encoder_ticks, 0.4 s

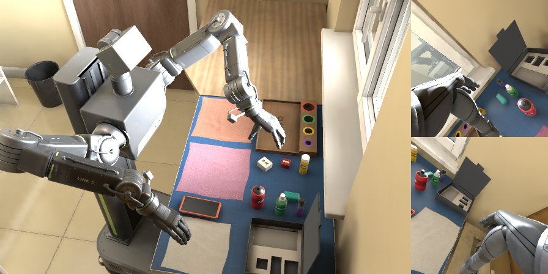R joints 21 137 -21 136 105 -32 35, 381 -346 227, 0 0 -100, 100 0 0, 81, tips 13 -10 103, 18 89 104, 3 90 105, -11 90 102, -24 88 86. L joints 130 22 -113 99 90 -68 77, 537 29 271, 0 0 -100, -100 1 0, 81, tips 13 10 103, 18 -88 105, 3 -89 105, -11 -89 102, -24 -87 86. Torso joints 618. Base. Camera 744 -858 1247, -29 62 -72, 92 38 -5
2284,3608,1806,3592,3244,1688,2444,81,13,-10,103,18,89,104,3,90,105,-11,90,102,-24,88,86,3532,2297,766,3180,3068,1272,2920,81,13,10,103,18,-88,105,3,-89,105,-11,-89,102,-24,-87,86,618,0,0,2048

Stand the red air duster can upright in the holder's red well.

2284,3608,1806,3592,3244,1688,2445,81,13,-10,103,18,89,104,3,90,105,-11,90,102,-24,88,86,3470,2349,778,3230,3000,1399,2802,67,13,-4,106,18,-79,106,3,-82,105,-10,-82,102,-24,-83,89,618,0,0,2048
